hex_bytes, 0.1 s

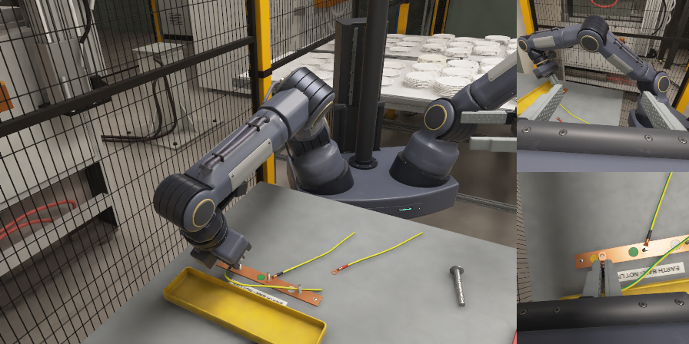R -73 502 553, 21 88 42, 81 8 -58, 4. L 369 292 639, -95 7 31, 31 1 95, 110. Camera 543, -2 49 87, 100 5 0

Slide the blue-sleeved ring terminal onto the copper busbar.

7F97FE80D800800800FF0800800800800800800000
